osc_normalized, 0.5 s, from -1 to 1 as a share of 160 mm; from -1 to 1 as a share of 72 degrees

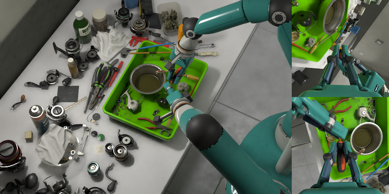R 533 -108 173, 12 32 -94, 99 -11 8, 17. L 536 -70 161, 67 -60 -44, 55 -1 84, 5. Camera 132 734 1658, 26 -42 -87, -87 -49 -3

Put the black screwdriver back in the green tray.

[0.000, 0.000, 0.000, 0.000, 0.000, 0.000, 0.99, 0.003, 0.000, 0.002, 0.000, 0.000, 0.000, 0.54]
